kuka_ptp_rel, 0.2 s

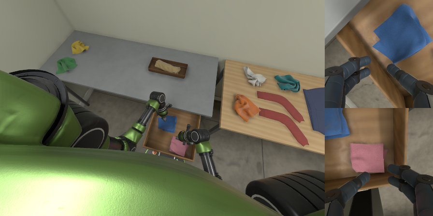R joints -28 -28 121 29 -80 114, 259 -89 872, 1 -14 -99, 4 -99 14, 30, tips 0 -24 146, 12 23 146, -12 23 146. L joints -11 -5 98 28 -106 66, 400 130 837, 10 12 -99, -63 -76 -16, 27, tips 0 23 146, 12 -22 147, -12 -22 147. Torso joints 727. Base. Head 18 66. Camera 89 18 1710, 39 13 -91, 30 -95 0

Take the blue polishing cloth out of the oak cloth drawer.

R: GRIP(30.2)
L: PTP_REL {A1 -0.70, A2 0.33, A3 -1.73, A4 -2.70, A5 -1.12, A6 -7.33}
